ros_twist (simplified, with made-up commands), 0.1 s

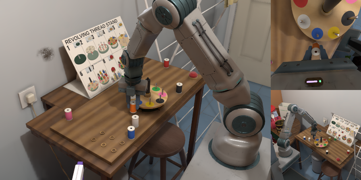R 497 -83 854, 0 -1 -100, -96 -28 1, 26. Camera -14 781 1580, 42 -73 -54, -86 -50 0

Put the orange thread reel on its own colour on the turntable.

twist: {linear: {x: 0.008, y: -0.035, z: 0.224}, angular: {x: 0.04, y: 0.01, z: 0.56}}
gripper: {position: 0.000}
